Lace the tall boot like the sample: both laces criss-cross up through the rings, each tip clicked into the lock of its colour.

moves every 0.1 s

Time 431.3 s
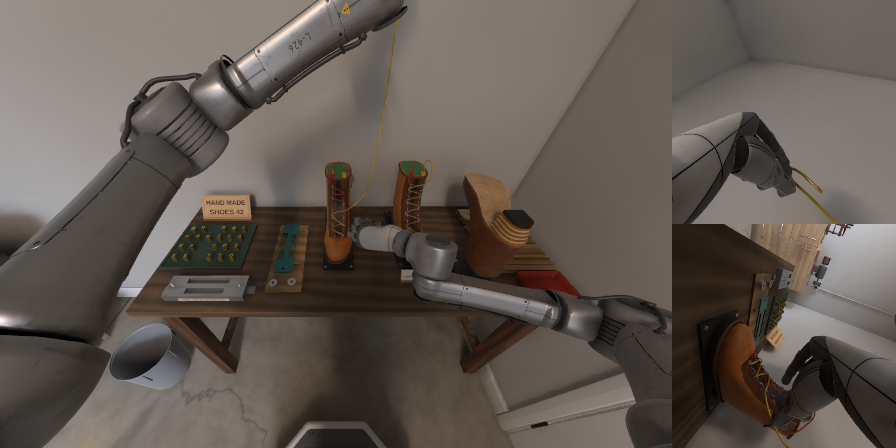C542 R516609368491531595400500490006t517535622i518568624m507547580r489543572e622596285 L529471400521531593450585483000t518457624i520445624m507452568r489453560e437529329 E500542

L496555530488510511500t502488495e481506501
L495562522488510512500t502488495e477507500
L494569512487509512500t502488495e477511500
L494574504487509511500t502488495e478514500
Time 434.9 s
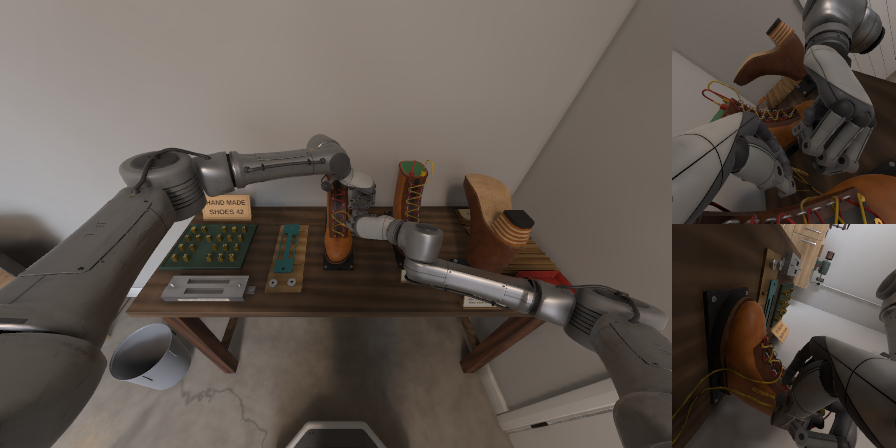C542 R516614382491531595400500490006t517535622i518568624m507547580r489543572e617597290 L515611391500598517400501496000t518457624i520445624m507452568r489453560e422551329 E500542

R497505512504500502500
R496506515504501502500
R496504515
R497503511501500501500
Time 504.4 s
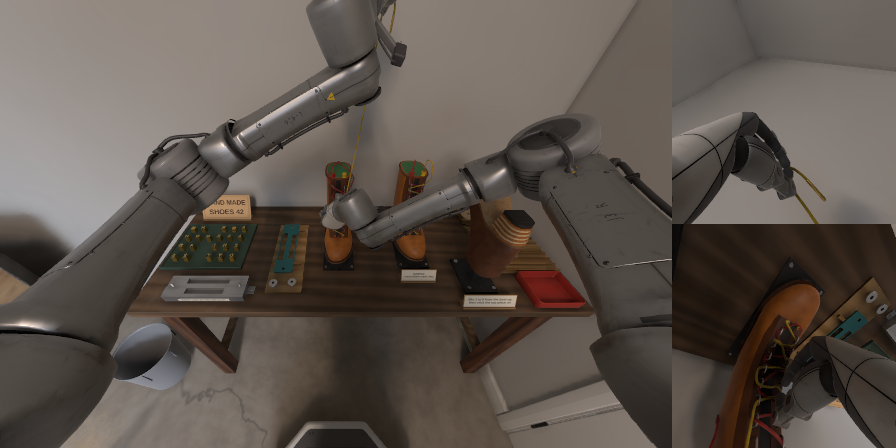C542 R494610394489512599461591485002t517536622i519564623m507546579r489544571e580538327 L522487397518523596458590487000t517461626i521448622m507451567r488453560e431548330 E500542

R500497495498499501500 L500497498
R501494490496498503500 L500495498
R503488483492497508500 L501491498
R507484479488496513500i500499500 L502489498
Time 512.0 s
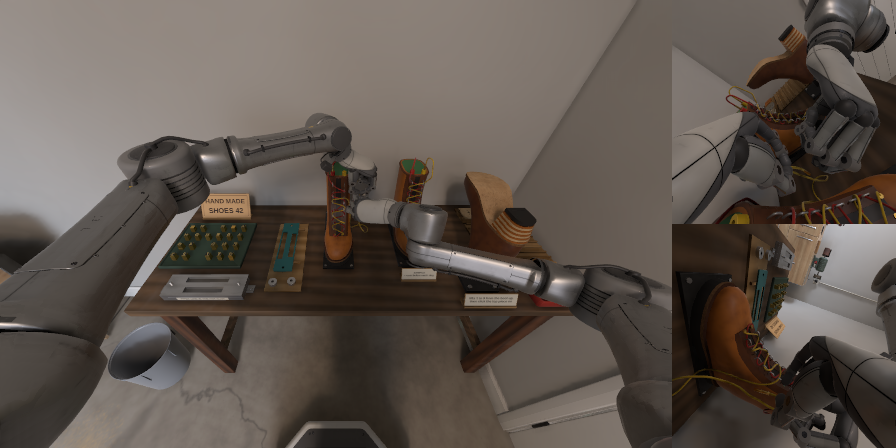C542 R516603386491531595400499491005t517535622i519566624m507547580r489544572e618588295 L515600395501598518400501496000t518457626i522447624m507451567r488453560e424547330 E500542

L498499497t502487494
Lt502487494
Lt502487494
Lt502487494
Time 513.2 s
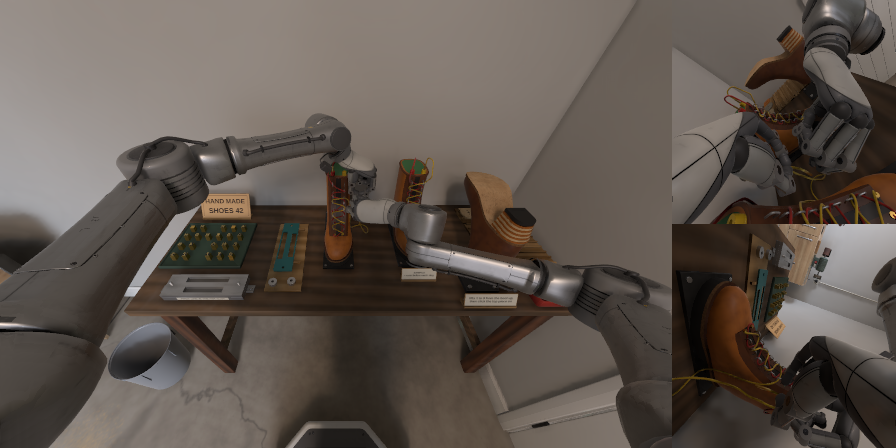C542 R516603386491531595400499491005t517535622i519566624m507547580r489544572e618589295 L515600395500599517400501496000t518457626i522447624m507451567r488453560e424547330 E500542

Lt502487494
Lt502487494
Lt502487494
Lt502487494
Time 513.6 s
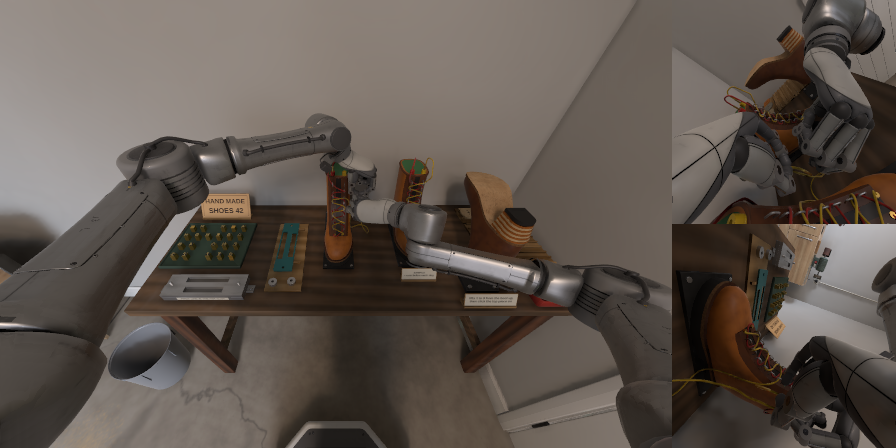C542 R516603386491531595400499491005t517535622i519566624m507547580r489544572e618589295 L515600395500598517400501496000t518457626i522447624m507451567r488453560e424547330 E500542

Lt502487494
Lt502487494
Lt502487494
Lt502487494
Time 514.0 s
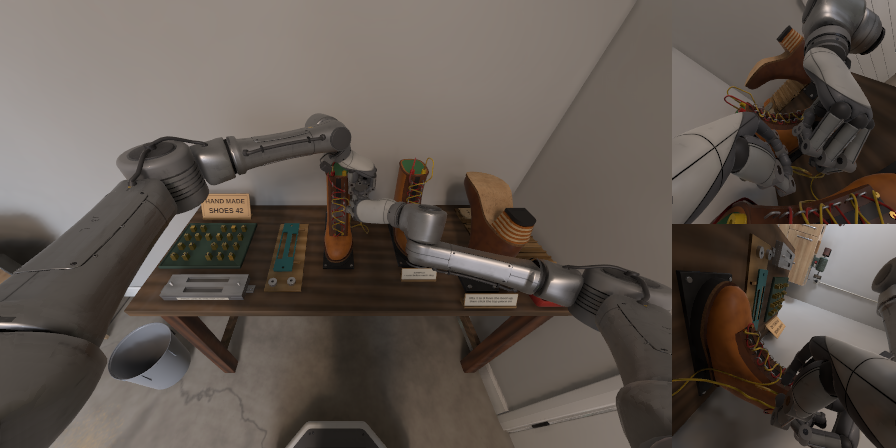C542 R516603386491531595400499491005t517535622i519566624m507547580r489544572e618589295 L515600395500599517400501496000t518457626i522447624m507451567r488453560e424547330 E500542

Lt502487494
R499499500502500499500 Lt502487494
R496503504506500497500 Lt502487494
R493507507509500496500 Lt502487494
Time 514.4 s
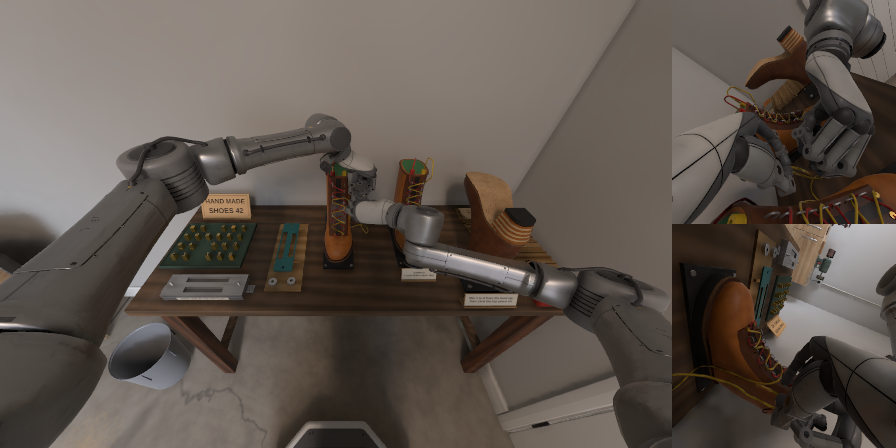C542 R515604387491528596400502490005t517535622i519566624m507547580r489544572e617590295 L515600395500598517400501496000t518457626i522447624m507451567r488453560e424547330 E500542

R494508511509500497500 Lt502487494
R495506511507500498500 Lt502487494
R497503509 Lt502487494
R498501506 Lt502487494
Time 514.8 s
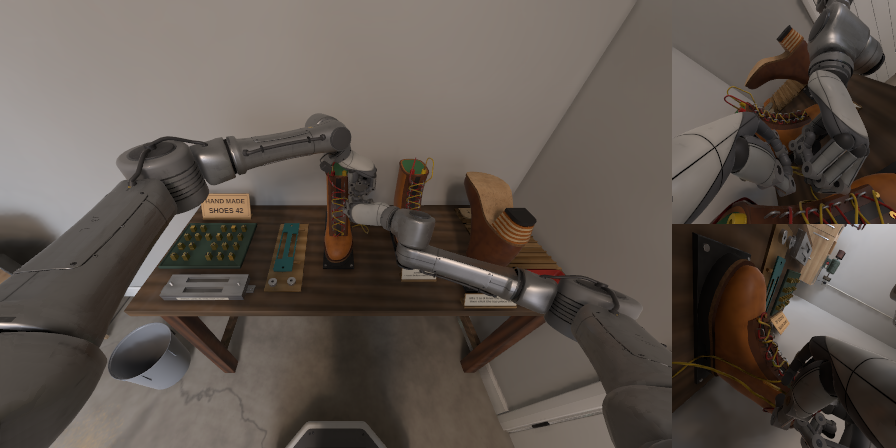C542 R513606393492519598401506491005t517535622i519566624m507547580r489544572e612597295 L515600395500599517400501496000t518457626i522447624m507451567r488453560e424547330 E500542

Lt502487494
Lt502487494
Lt502487494
Rt500504500i500496500 Lt502487494
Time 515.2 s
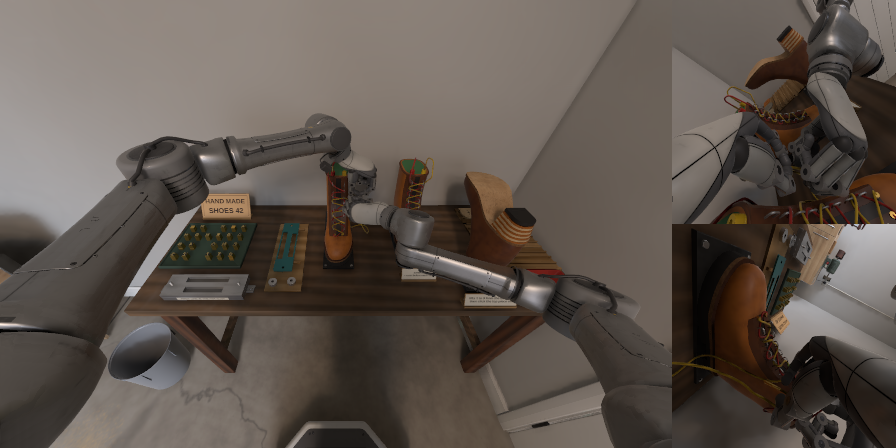C542 R513607393492519598401506491005t517535622i519566624m507547580r489544572e611597295 L515600395500598517400501496000t518457626i522447624m507451567r488453560e424547330 E500542

Rt501505500i500495500 Lt502487494
Rt501505500 Lt502487494
Rt501505500i501495500 Lt502487494
Rt501505500i501495500 Lt502487494
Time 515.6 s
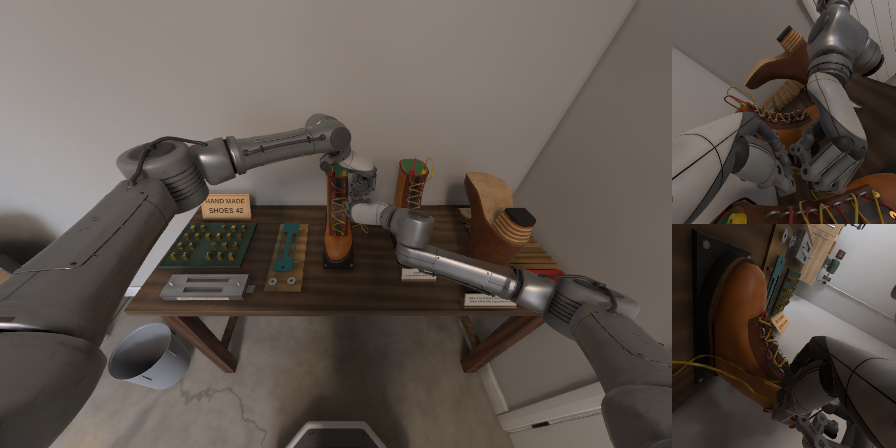C542 R513607393492519598401506491000t518541622i519561624m507547580r489544572e611597295 L515600395500598517400501496000t518457626i522447624m507451567r488453560e424547330 E500542

Rt501505500i501495500 Lt502487494
Rt501505500i501494499 Lt502487494
Rt500502499i500497499 Lt502487494
Rt501506498i501494497m500500498r500500498 Lt502487494
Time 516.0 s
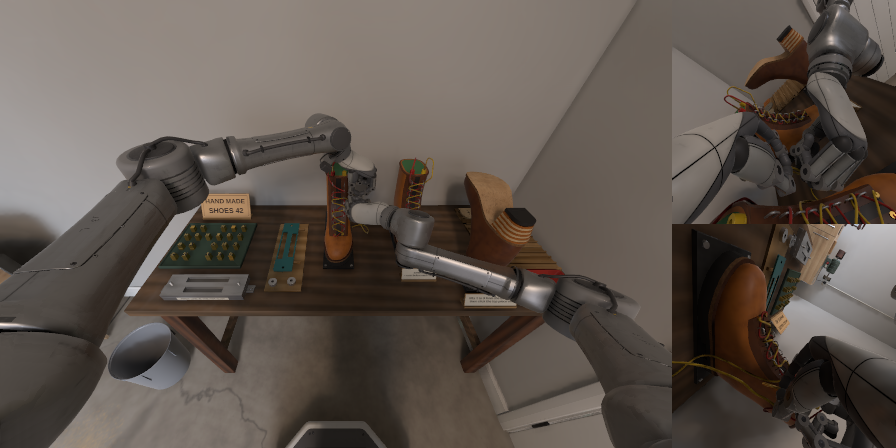C542 R513607393492519598401506491000t518543623i519559625m507547580r489544572e611597295 L515600395500598517400501496000t518457626i522447624m507451567r488453560e424547330 E500542

Rm500500497r500500497 Lt502487494
Rm500500496r500500497 Lt502487494
Rm500500497r500500497 Lt502487494
Rm500500497r500500497 Lt502487494
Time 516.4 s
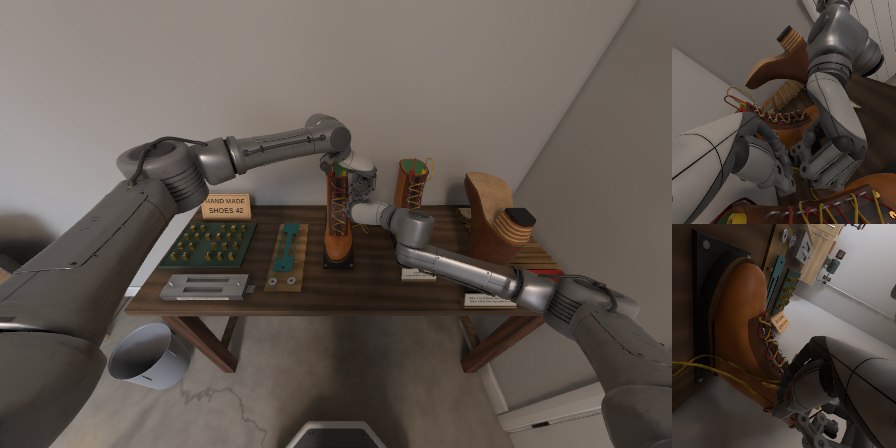C542 R513607393492519598401506491000t518543623i520558625m507547576r489544568e611597295 L515600395500599517400501496000t518457626i522447624m507451567r488453560e424547330 E500542

Rr500501497 Lt502487494
Rm500501498 Lt502487494
Lt502489494i499505496m500500502r501501501
Lt500497496i498498499m500501506r501502505
Rm500500499r500500499 Lt499505498i497490500m500501508r501503509
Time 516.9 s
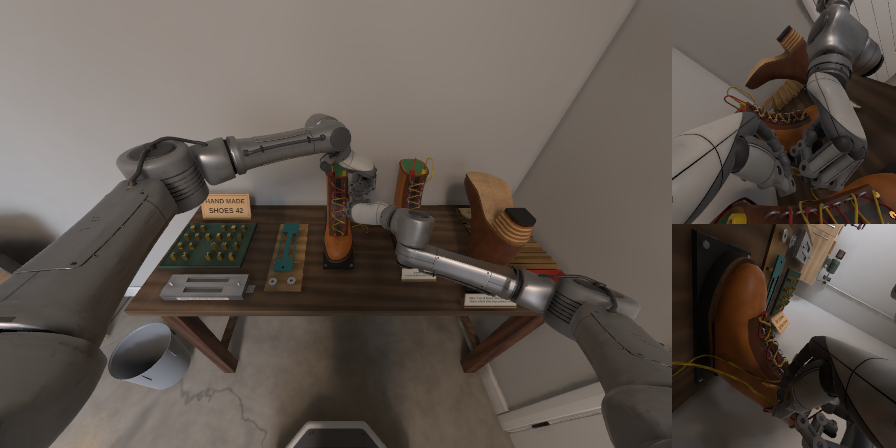C542 R513607393492519598401506491000t518543623i520558625m507548574r489545565e611597295 L515600395500598517400501496000t518457625i521446623m507452569r489454562e424547330 E500542

Lt499508499i498488501m500503509r500501508
Rm500500499 Lt499508498i497486502m500502505r500501506
Rt501506498i501494497m500500499r500500499 Lt500504499i499494501m500501504r500501503
Lr500501502
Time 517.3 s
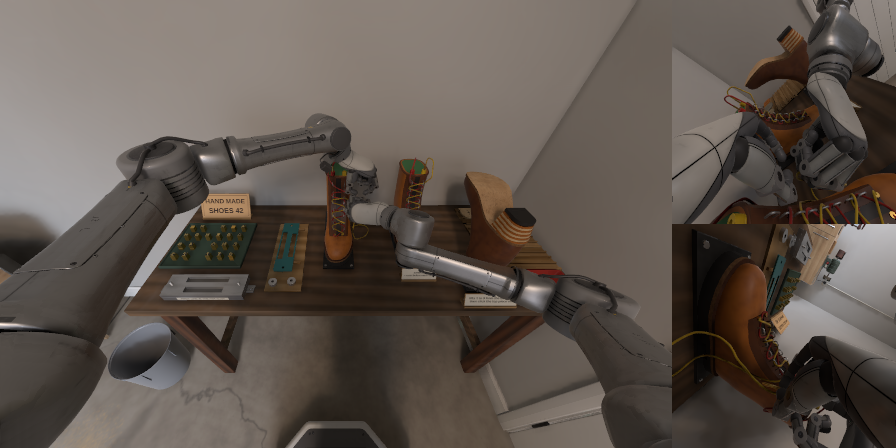C542 R513607393492519598401506491000t518543623i520558625m507548573r489545564e611597295 L515600395500598517400501496005t517465622i518433624m507454578r489456570e424547330 E500542

Rm500500499r500501499 Li500501500
Rm500500499 L498496498m500499501
L497492498
R498499498500504500500i501493497m500500499r500500499 L493488496501497499500
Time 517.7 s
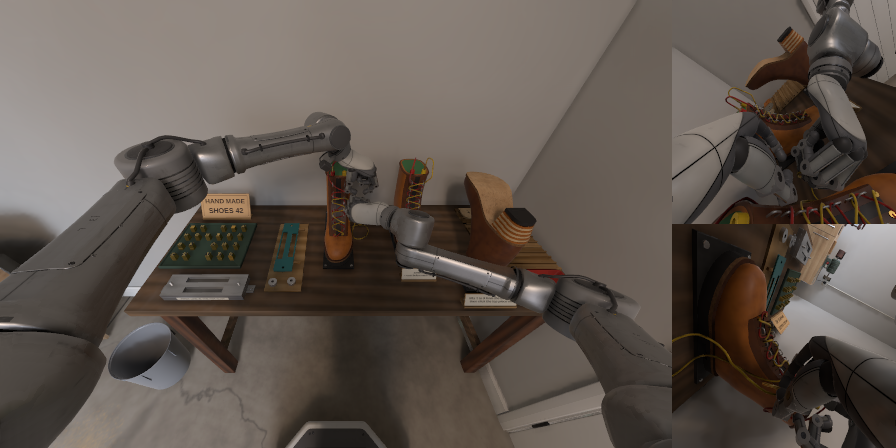C542 R513607393492519598401506491000t518544623i520558625m507548572r489546563e611597295 L514599395500598517400501496005t517465622i518433624m507453579r489457571e423547330 E500542

R497499496499510500500 L488484494502493496500
R495500492497520500500t501507497m500500499 L482486492502489493500
R493500488495531501500t501507497i501493496m500501499r500500499 L477492490502484489500
R492500486495534506500t501508497i501492496m500501498r500501499 L475498490502482487500
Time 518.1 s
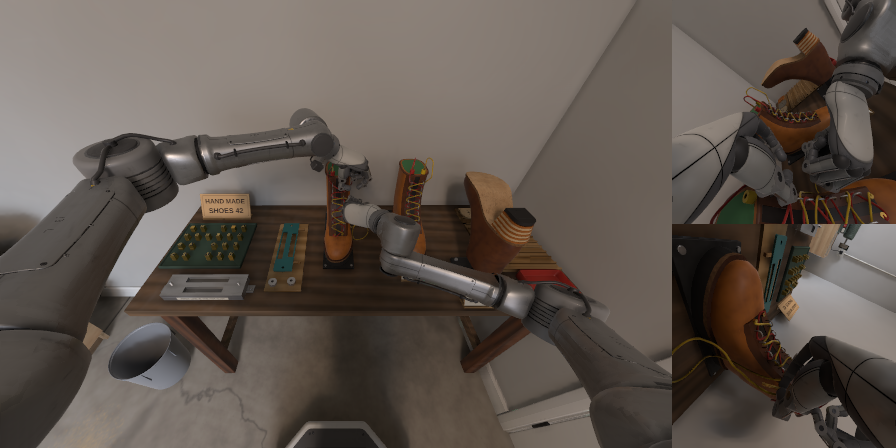C542 R513607391513522597401505512000t518543623i520558625m507548571r489545563e602605297 L509594393505598520402508484005t517465622i518433624m507453580r489457571e409545326 E500542

R493499486497532511500t501508497m500501498r500501498 L474501490502481486500
R494498488502527518500t501508497e448537492 L476504490501481485500
R494497491508522523500t501508497m500500499e455535484 L477505489501482485500
R494497493513518528500t501508497e461533478 L478506491500483485500
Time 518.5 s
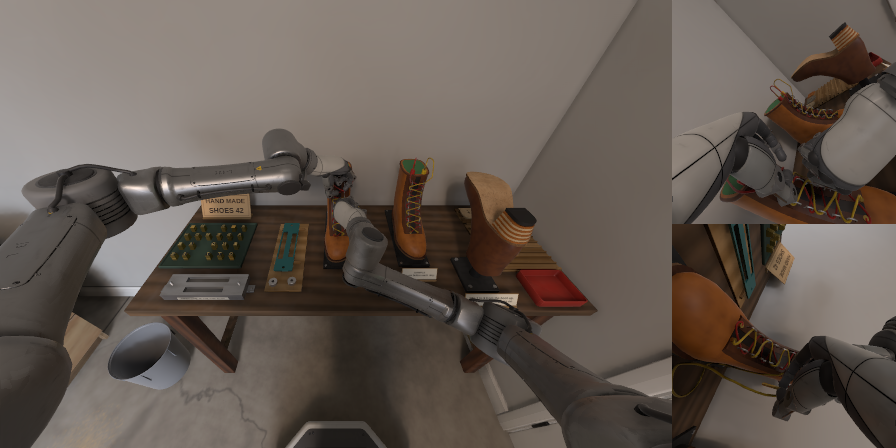C542 R512607386547532582418481554000t518544623i520558625m507549569r489546561e582621293 L498594389520594527416531455005t517465622i518433624m507453580r489457571e392556319 E500542

R494496495518515532500t501508497e466530475 L479507494500482483500
R494494497522511534500t501508497e471524477 L480508498500482482500
R494493500523507535500t501508497e476517482 L481508500500482481500
R494492502522503537500t501508497e482510490 L481508502501482480500
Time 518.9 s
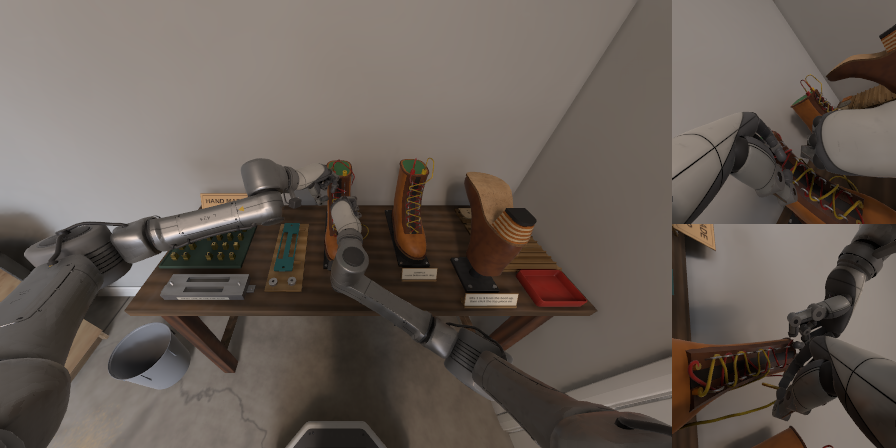C542 R510605385545532583450432554000t518544623i520558625m507549568r489546561e569632284 L490597388536587534441549436005t517465622i518433624m507453580r489457571e384580308 E500542

R494492503520498537500t501508497m500500499e489504496 L481509502501483479500
R495491505518493535500t501508497e498499501 L481509502502484479500
R495491506516488534500t501508497e506496505 L482508502503484479500
R496492509514487528500t501508497 L486507503504487482500
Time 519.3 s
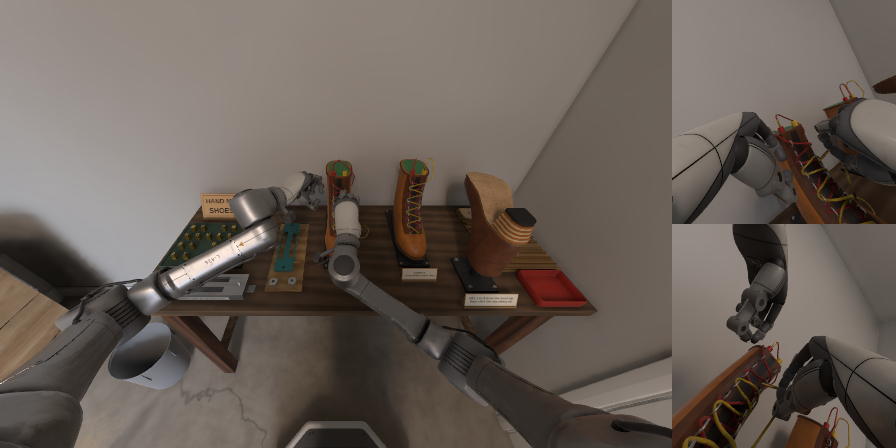C542 R506602387525529592486406533000t518544623i520558625m507549567r489546561e568632284 L484599389550574544471563428005t517465622i518433624m507453580r489457571e388608293 E500542

R496494511510490520500t501508497 L492506505504491485500
R496496511506495512500t501508497 L497505506503495491500
R496499508t501508497 L501504505502497496500
R498499504t501508497
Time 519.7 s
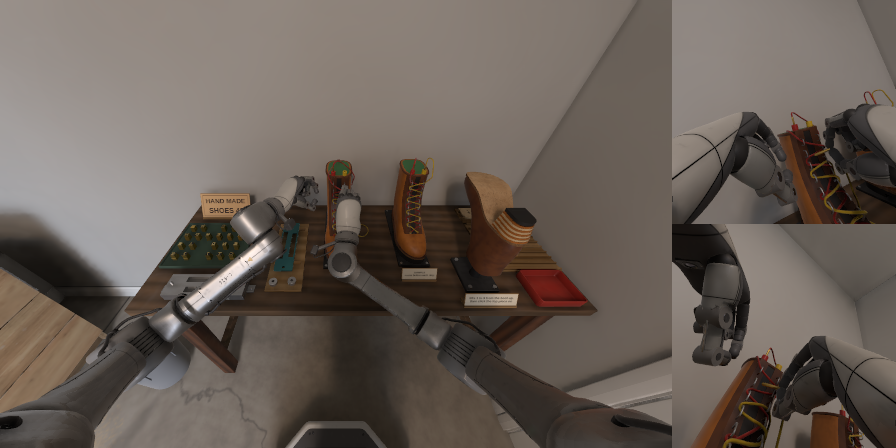C542 R503600392507520598509402520000t518544623i520558625m507549567r489546561e567630287 L481600392558562553491570429005t517465622i518433624m507453580r489457571e396621286 E500542

R499499501t501508497 L502500500
R500499499500500501500t501508497
Rt501508497
R501499499t501508497
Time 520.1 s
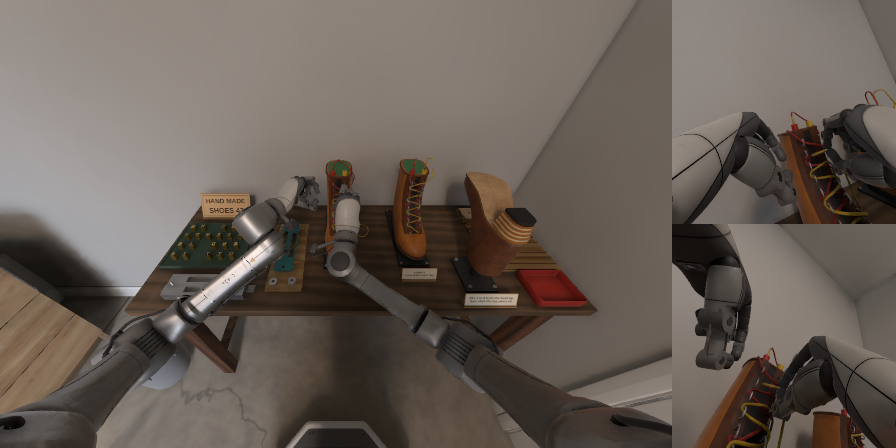C542 R503600393507520598510402520000t518544623i520558625m507549567r489546561e566630288 L481601392558562554492570429005t517465622i518433624m507453580r489457571e397621286 E500542

Rt501508497
Rt501508497
R502499499t501508497 L502499500
Rt501508497
Rt501508497
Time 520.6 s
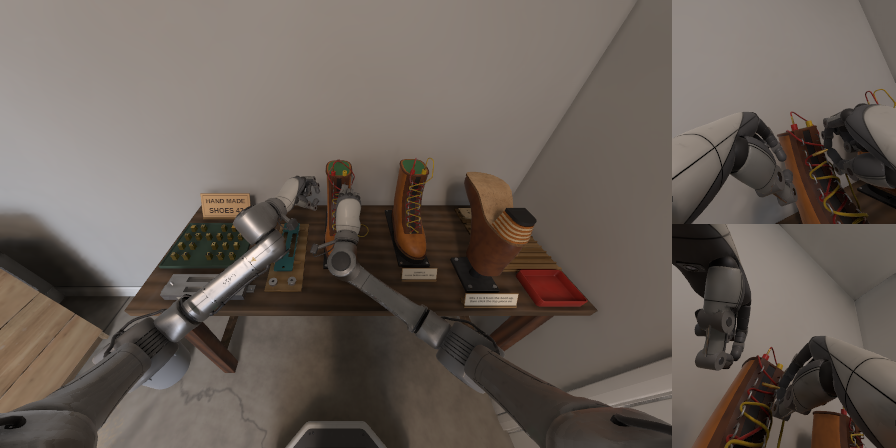C542 R503600393507521598510402520000t518544623i520558625m507549567r489546561e567630287 L481601392557562554492570429005t517465622i518433624m507453580r489457571e398621286 E500542

R501499499t501508497
Rt501508497
R500499500500501500500t501508497
R499498502500505500500t501508497 L501500500502501500500
R497497503500509499500t501508497 L502500502504502500500
R497497503500510499500t501508497 L502500503505502500500
